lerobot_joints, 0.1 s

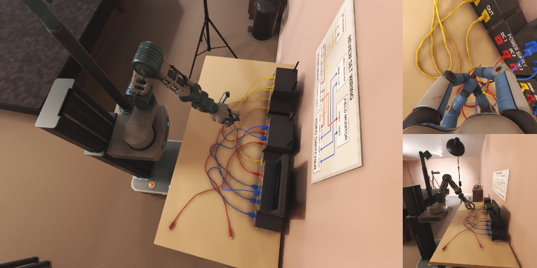R joints -84 92 22 131 -7 -8 78, 518 153 62, 57 6 -82, 10 -100 0, 2, tips 0 -10 158, 30 0 158, 0 10 158, 8 0 142. Torso joints 574. Base. Camera 506 -336 1064, -13 36 -92, 99 11 -10
{"j1.pos": -84.5, "j2.pos": 91.7, "j3.pos": 22.3, "j4.pos": 130.9, "j5.pos": -7.5, "j6.pos": -7.6, "j7.pos": 78.4, "grip.pos": 1, "thumb_x.pos": 0.0, "thumb_y.pos": -10.3, "thumb_z.pos": 157.8, "index_x.pos": 29.5, "index_y.pos": 0.0, "index_z.pos": 157.6, "middle_x.pos": 0.0, "middle_y.pos": 10.5, "middle_z.pos": 157.5, "ring_x.pos": 7.5, "ring_y.pos": 0.0, "ring_z.pos": 142.3, "t1.pos": 573.9, "forward.pos": 0.0, "left.pos": 0.0, "turn_left.pos": 0.0}

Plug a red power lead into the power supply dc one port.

{"j1.pos": -84.7, "j2.pos": 82.7, "j3.pos": 28.1, "j4.pos": 123.5, "j5.pos": 2.2, "j6.pos": -8.9, "j7.pos": 92.8, "grip.pos": 0, "thumb_x.pos": 0.0, "thumb_y.pos": -4.1, "thumb_z.pos": 154.8, "index_x.pos": 29.2, "index_y.pos": 0.0, "index_z.pos": 157.6, "middle_x.pos": 0.0, "middle_y.pos": 2.7, "middle_z.pos": 153.0, "ring_x.pos": 6.9, "ring_y.pos": 0.0, "ring_z.pos": 142.8, "t1.pos": 573.9, "forward.pos": 0.1, "left.pos": 0.0, "turn_left.pos": 0.0}
